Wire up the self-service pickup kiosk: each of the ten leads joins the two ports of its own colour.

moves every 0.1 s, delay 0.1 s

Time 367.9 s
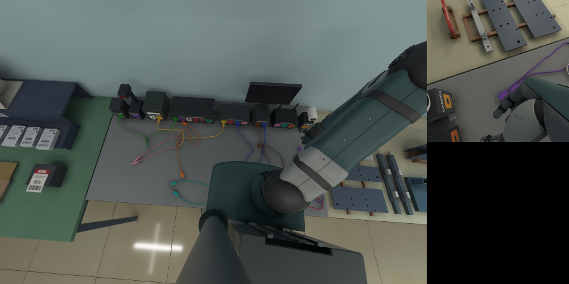C567 R611697340490571570547565440019t515523625i515570626m506543574e588555307 E509569

R500500500
hold
hold
hold
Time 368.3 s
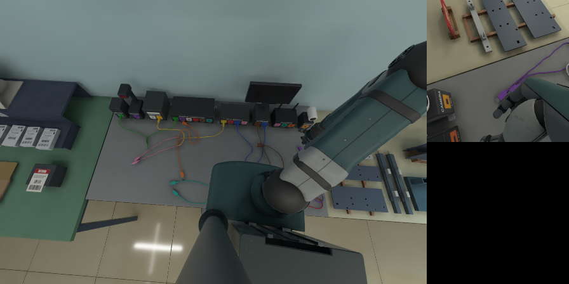C567 R611697340491571570547565440019t515523625i515570626m506543574e588555307 E509569

hold
hold
R491501499497502504500 B500500500
R482502498494505509500
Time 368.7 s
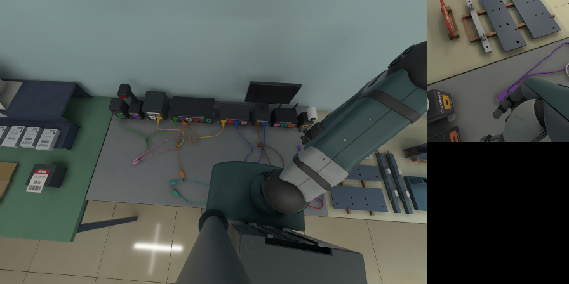C567 R611697340490571570546565440019t515523625i515570626m506543574e588555308 E509569

R476503498492507511500
R473503499490508512500
R469502499488508513500
R466501498485508513500
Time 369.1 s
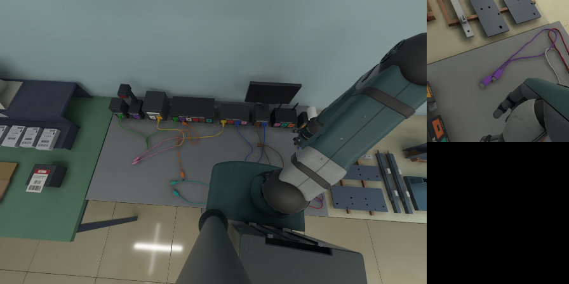C567 R603699339486576564532564430019t515523625i515570626m506543574e584554310 E509569

R464501498484508512500
R467500498484507509500
R480500499489504506500
R492500499494502503500
